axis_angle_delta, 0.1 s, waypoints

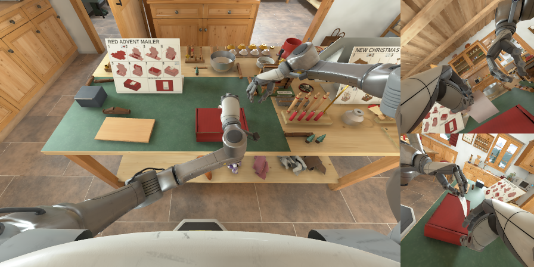R 674 -262 928, -19 12 -97, 18 98 9, 20, tips 16 33 134, 25 69 136, 6 69 135, -11 70 132. L 627 -124 949, 77 1 -63, -63 -3 -77, 0, tips 18 -44 133, 24 -55 135, 6 -56 135, -11 -49 130. Base. Head 0 54. Camera 129 -3 1427, 58 0 -82, 0 -100 0

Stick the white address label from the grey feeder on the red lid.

right position: 0.0 0.0 0.0; rotation: -0.26 0.78 -0.56 0.4; thumb: 0.0 0.0 0.0; middle: 0.0 0.0 0.0; ring: 0.0 0.0 0.0
left position: -0.1 0.0 -0.5; thumb: -0.6 -1.6 -0.7; index: -0.2 1.0 -0.4; middle: 0.0 0.6 -0.3; ring: 0.0 0.0 0.0
base: 0.0 0.0 0.0
